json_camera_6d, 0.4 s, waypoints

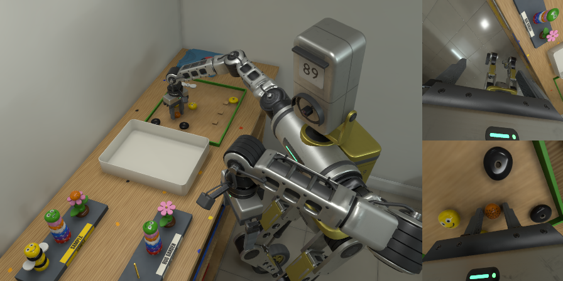R -158 -122 1651, -1 73 68, -70 48 -52, 43. L 59 179 785, 0 73 69, -33 -65 69, 110. Base. Camera 1069, 1 -73 -69
{"right": {"position": [-0.158, -0.122, 1.651], "rotation": [0.711, 0.484, -0.510, -0.703, 0.483, -0.522], "gripper": 0.043}, "left": {"position": [0.059, 0.179, 0.785], "rotation": [-0.945, 0.220, -0.240, -0.326, -0.651, 0.686], "gripper": 0.110}, "base": [0.000, 0.000, 0.000]}

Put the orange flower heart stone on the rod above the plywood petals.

{"right": {"position": [-0.158, -0.122, 1.652], "rotation": [0.711, 0.486, -0.508, -0.703, 0.485, -0.520], "gripper": 0.027}, "left": {"position": [0.059, 0.179, 0.785], "rotation": [-0.945, 0.220, -0.240, -0.326, -0.651, 0.686], "gripper": 0.110}, "base": [0.000, 0.000, 0.000]}
